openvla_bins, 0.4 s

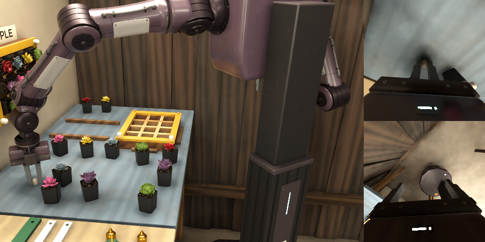R 388 -133 1437, -2 92 40, 76 27 -59, 110. L -469 187 1048, -2 92 39, 91 -15 40, 17. Base. Camera 1411, 2 -92 -40

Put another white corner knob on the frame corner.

128 128 128 128 128 128 255 133 106 126 128 128 128 0 128 128 128
